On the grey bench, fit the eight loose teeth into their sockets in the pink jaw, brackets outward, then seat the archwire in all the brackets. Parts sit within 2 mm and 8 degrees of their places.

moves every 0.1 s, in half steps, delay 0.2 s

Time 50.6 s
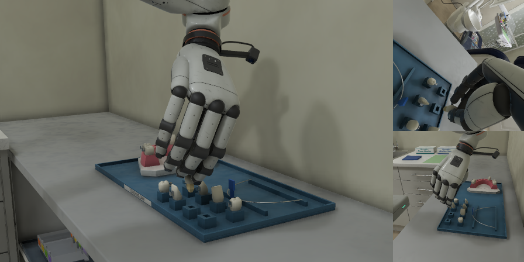C511 R497555446465594497529508405006t521550677i530583679m506571678r482572673l461575655e418467428

R499486503501496502500
R498472510500488500500
R496464528500474500500
R493464551500460500500
R491478577500446500500
R489490602500434500500
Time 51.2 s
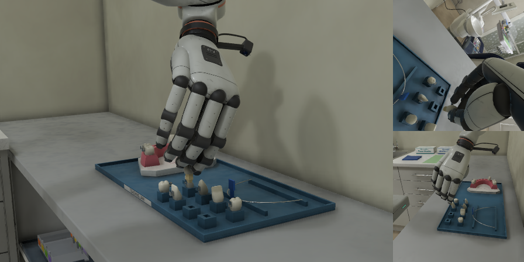C511 R497551449465594494539508408006t521550677i530583679m506571678r482572673l461575655e416466428

R487498614502430499500
R487500623502428499500
R486500625504428500500
R485500624504430500500
R483498624504428500500
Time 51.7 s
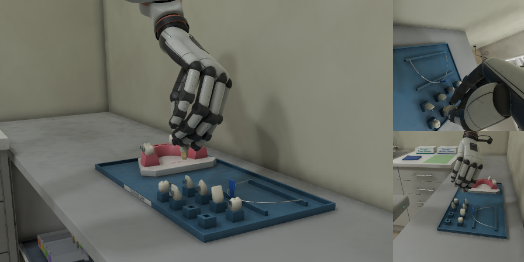C511 R495548479476593471588508453006t521550677i530583679m506571678r482572673l461575655e409466436

R484498626506428500500
R485498624506428500500
R484500622506428500500
R484498622506428500500
R486498617504428500500
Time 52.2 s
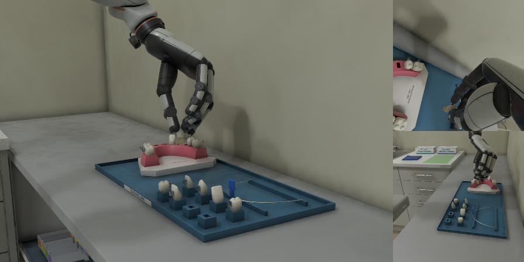C511 R493548513497592462598510518006t521550677i530583679m506571678r482572673l461575655e406468443

R488498601506430500500
R489498583507436501500
R493496560506450500500
R498500536506466500500
R498512516505482502500
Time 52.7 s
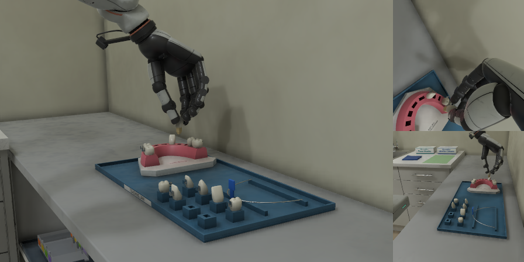C511 R491548541520592467567512573006t521550677i530583679m506571678r482572673l461575655e406471447

R501520502505494502500
R501524497
R500518496
R498510496
hold
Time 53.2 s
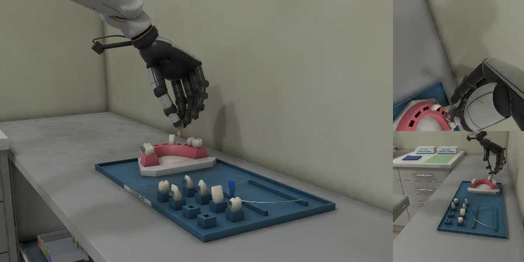C511 R491553545523593471558510581006t521550677i530583679m506571678r482572673l461575655e407471447

hold
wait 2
R499500498
R498504496501498502500
R498508496
R500508496
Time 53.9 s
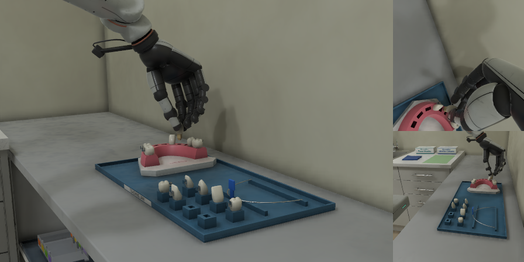C511 R490554545523593472557510581006t521550677i530583679m506571678r482572673l461575655e407471447

R498508496
R499508498
R499508498
R499510498
R499508498
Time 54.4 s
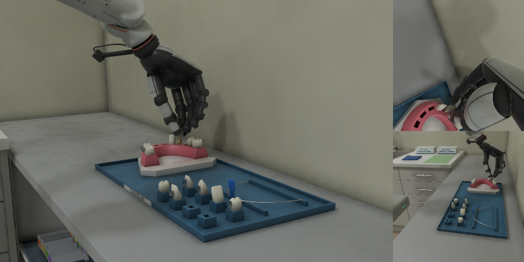C511 R490557545523593472557511581006t521550677i530583679m506571678r482572673l461575655e407471447

R498508496
R500506496
R501506497
R499504498
R498502496
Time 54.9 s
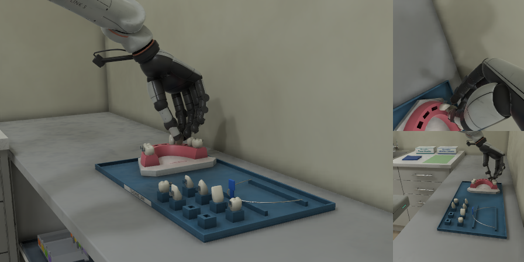C511 R490560545523593472557510581006t521550677i530583679m506571678r482572673l461575655e408471448

hold
Rt501505498i500495498
hold
hold
R499500498t501504499i500496499
Rt500501500i500499500
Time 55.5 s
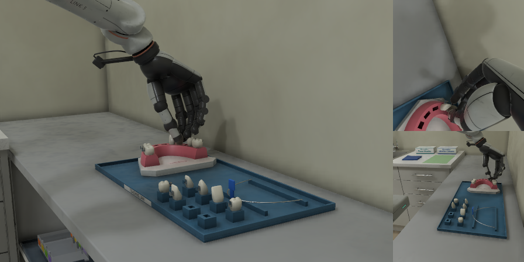C511 R490560545523593472557510581006t521550677i530583679m506571678r482572673l461575655e408471448

R499498498t500499500i500501500m500501500r500501500l500501500
Rt500499500i500501500m500502500r500502500l500502500
Rt500498500i500502500m500503500r500503500l500503500
Rt500498500i500503500m500503500r500503500l500503500
Rt500495500i500505500m500507500r500507500l500507500
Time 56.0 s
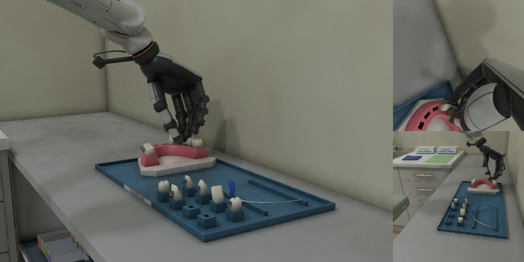C511 R490560545523593472557510581009t521548677i530585679m506573678r482573672l461576655e408471448

Rt500495500i500505499m500514500r500514500l500511500
Rt501498500i500501499r500511500l501509500
Rt501501500r500507500l500508500
Rt501500500i499500500m500504500r500504500l500506500
Ri500501500m500502500
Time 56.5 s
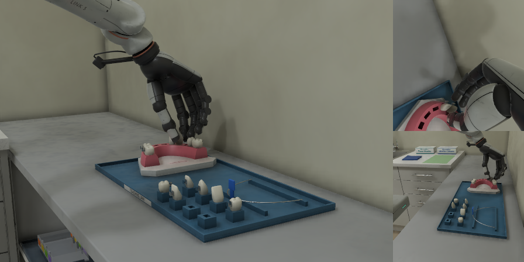C511 R490560545523593472557510581023t521543677i530589678m506588678r482588672l461589655e408471448

R500494496i500501500
R500484496
R499470498t500498500i500502500m500503500r500503500l500503500
R498454496t500497500i500503500
R499450492502502499500
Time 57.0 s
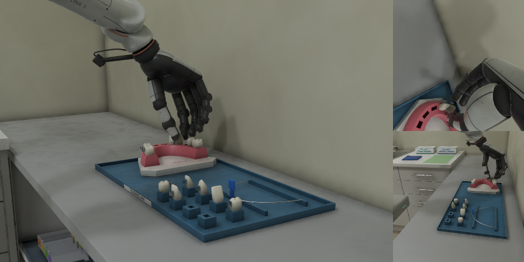C511 R490557545523593472557510581026t522543677i530590678m506590678r482591672l461594655e407471447

R499464477501506497500
R496486458500510496500
R493496431501518491500
R492498408501522487500
R490498389499524487500
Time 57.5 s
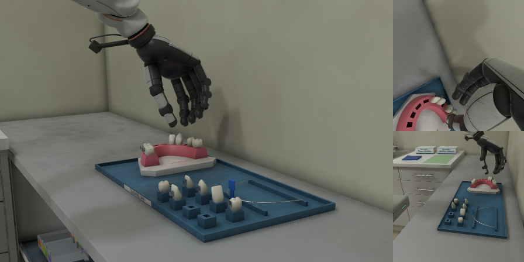C511 R490550539524593472562508578031t522540677i530593678m506592678r482593672l461596655e405468443

R490498383497524488500
R490500378496526486500
R489500377496526486500
R489500377495526487500
R489500377493528488500
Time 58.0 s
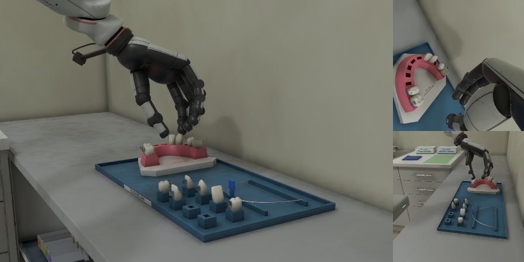C511 R487550505529590466580497560031t522540677i530593678m506592678r482593672l461596655e391458421

R491500382493528488500
R492500393491526489500
R493502412492522490500
R495508437492518492500
R499524461494512496500
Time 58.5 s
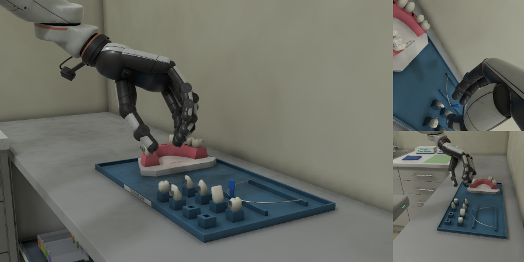C511 R484550475530585457591489540031t522540677i530593678m506592678r482593672l461596655e383457407

R499538481495506498500
R500536494
R499524498
R499512498
hold
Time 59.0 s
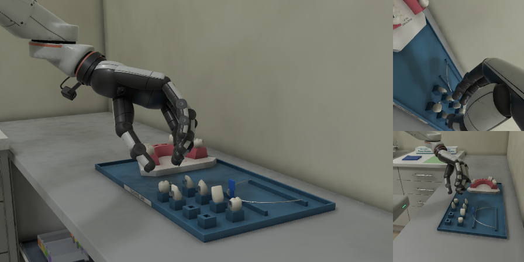C511 R484558469529583452593487535031t522540677i530593678m506592678r482593672l461596655e384457410

hold
R499506498501500502500
R502512499
R502520499
R499524498
R497526499
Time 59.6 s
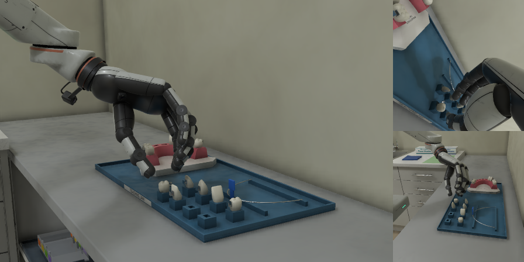C511 R484560469529583452593488535031t522540677i530593678m506592678r482593672l461596655e385457411

R499522498
R501514497
R501510497
hold
R499502498t500502500i500498500m500498500r500498500l500498500
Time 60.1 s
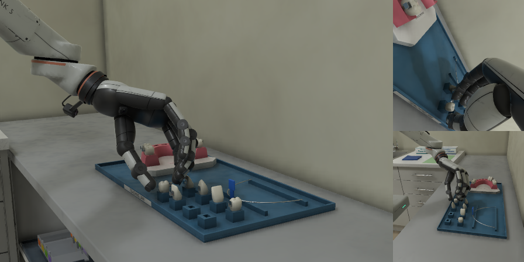C511 R484566469529583452593488536031t522540677i530593678m506592678r482593672l461596655e387457413

R500500500t500505499i500499500m500499500
Rt500503500i500498500m500498500
R502498499i500499500m499500500r500498500l500498500
Rt500503500i500498500m500499500r500495500l500495500
Ri500496500m500496500r500496500
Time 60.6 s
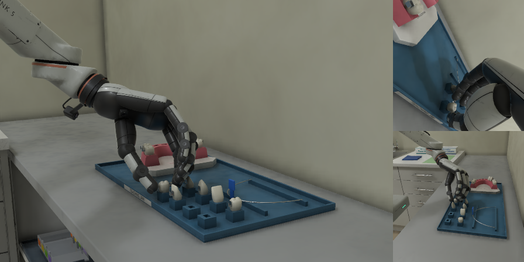C511 R484567470529583452593488536026t522544676i530591678m506591678r482591672l461594655e387457414

Rt500503500i500495500m500495500r500497500
Rt500501500i500499500m500501500r500497500l500498500
Rt500505499i500499499m500502500r500498500
hold
Rt500505499i500497500m500498500r500498500l500498500
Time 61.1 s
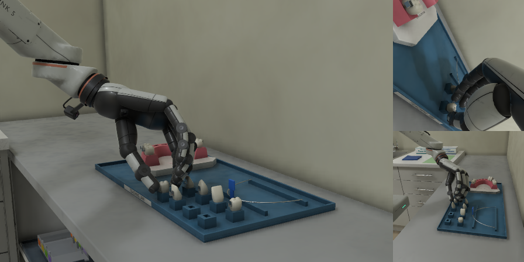C511 R484567470529583452593488536021t522545677i530588678m505587678r482586672l461589655e387457414

R500496500i500496499
R500492500
R499488498t501504499i499495499r500499500l500499500
R501486497
R501480497
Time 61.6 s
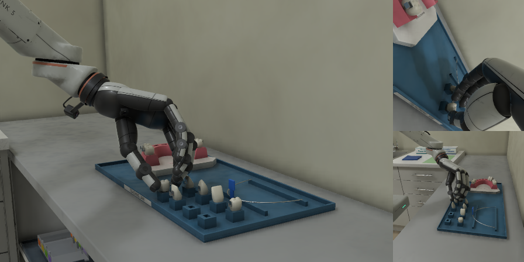C511 R484566470529583452593488536019t521547676i530589678m506587678r482583672l461586655e387457413

R499476498
R499472498
R499470498
R500472500
R500480500
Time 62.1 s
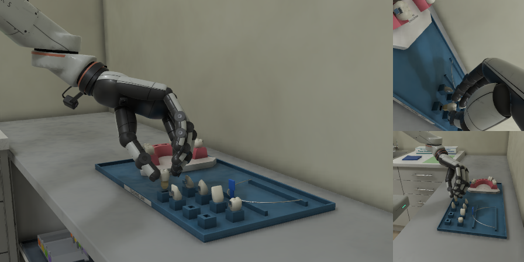C511 R484560470529583453593488536019t521547676i530589679m506587678r482583672l461586655e385457410

R499488498
hold
hold
hold
hold
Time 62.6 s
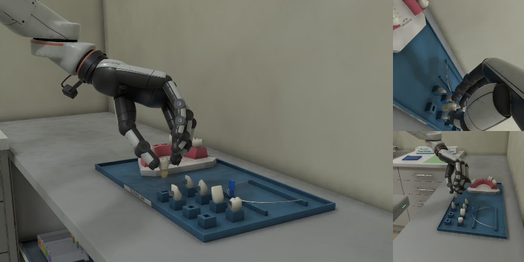C511 R484556470529583452593488536019t521547676i530589679m506587678r482583672l461586655e384457409

hold
R502498499
hold
R500500500
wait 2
R501486502
R501472508500498500500
R503464527502492499500
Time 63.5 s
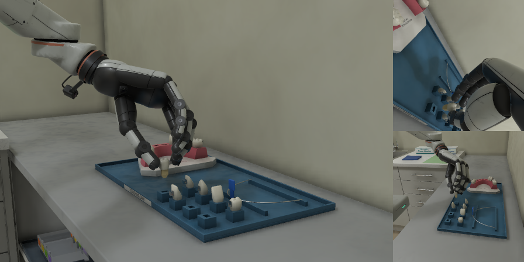C511 R484556470529583452593488535019t521547676i530589679m506587678r482583672l461586655e384457409

R504466546502488499500
R506480571500484500500
R509494594500480500500
R512500610502478499500
R513500614504478498500
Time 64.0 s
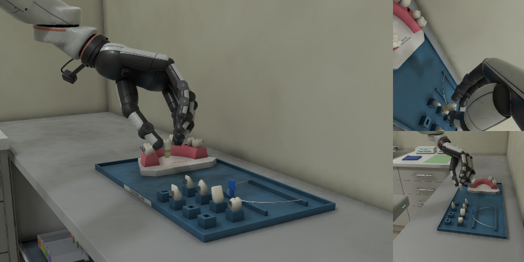C511 R486549483534583456589488545019t521547676i530589679m506587678r482583672l461586655e387457414

R513498618504478498500
R511498619504476500500
R512500616504476500500
R513498614504478498500
R510498602506478498500
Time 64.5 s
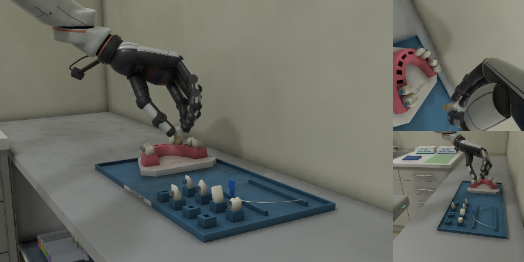C511 R490549513541583463579488560019t521547676i530589679m506587678r482583672l461586655e394460428

R509496583506478498500
R507496558504484500500
R507500536504488498500
R503510516
R501520502
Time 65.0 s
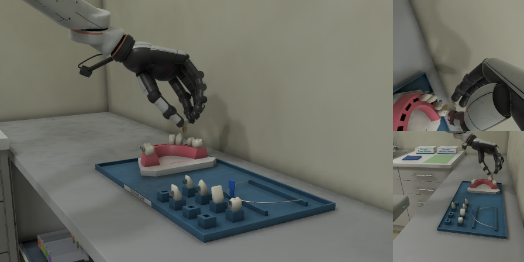C511 R493549540547584472566488574019t521547676i530589679m506587678r482583672l461586655e400466442

R500522496
R501516497
R499508498
hold
hold
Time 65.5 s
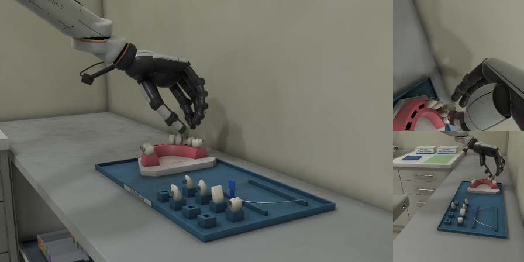C511 R494554541548584474565486575019t521547676i530589679m506587678r482583672l461586655e401467444

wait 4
R500496496
hold
hold
hold
R497498497503498501500
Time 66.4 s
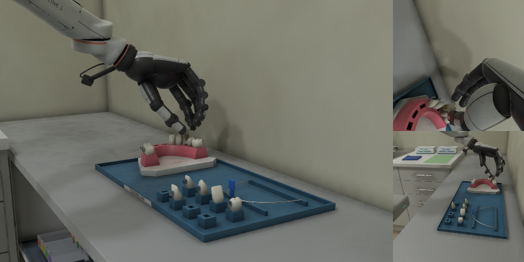C511 R494554541548584474565486575019t521547676i530589679m506587678r482583672l461586655e401467443

R497502497
R498504496
R499508498
R498508496
R498508496
R499508498
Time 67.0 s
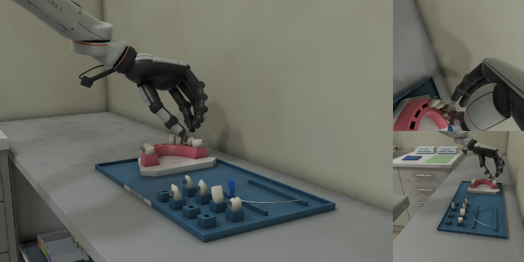C511 R493556541548584475564486575019t521547676i530589679m506587678r482583672l461586655e401467443

R499510498
R498510496
R498510496
R499508498
R499506498
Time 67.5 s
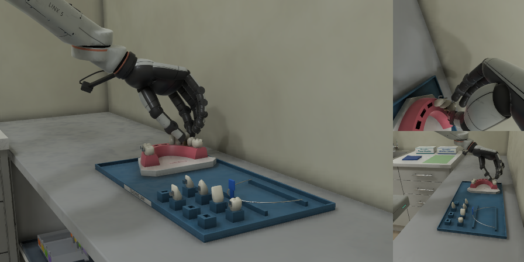C511 R493559541548584475564485575019t521547676i530589679m506587678r482583672l461586655e401467444

R499504498
R499504498
hold
hold
Rt501503500i500496499
